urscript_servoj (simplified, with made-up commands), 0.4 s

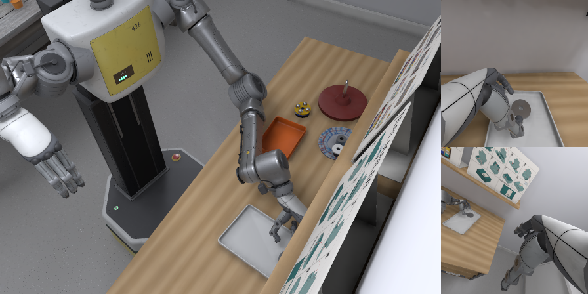R joints 59 116 -29 110 -71 77 -156, 443 -411 495, 0 0 -100, 100 0 0, 104, tips 9 -10 133, 25 112 135, 7 113 135, -11 113 131. L joints 46 10 -45 72 12 -54 91, 790 -57 56, 18 -59 -79, -94 -33 3, 36, tips 13 -15 126, 16 -86 128, 7 -47 80, -11 -44 71. Torso joints 730. Base. Camera 1070 -522 1187, -46 41 -78, 73 68 -7
right: servoj([1.0290, 2.0256, -0.4976, 1.9189, -1.2438, 1.3379, -2.7299])
right: rq_move(0)
right: set_thumb([0.009, -0.010, 0.133])
right: set_index([0.025, 0.112, 0.135])
right: set_middle([0.007, 0.113, 0.135])
right: set_ring([-0.011, 0.113, 0.131])
left: servoj([0.8106, 0.1798, -0.7808, 1.2508, 0.2139, -0.9371, 1.5906])
left: rq_move(166)
left: set_thumb([0.013, -0.015, 0.126])
left: set_index([0.016, -0.086, 0.128])
left: set_middle([0.007, -0.047, 0.080])
left: set_ring([-0.011, -0.044, 0.071])
set_torso([0.730])
set_base([0.000, 0.000, 0.0000])

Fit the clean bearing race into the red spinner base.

left: servoj([0.8231, 0.1415, -0.7776, 1.1700, 0.1903, -0.8811, 1.6095])
left: set_thumb([0.014, -0.014, 0.126])
left: set_ring([-0.010, -0.044, 0.071])
set_base([0.000, 0.000, -0.0001])
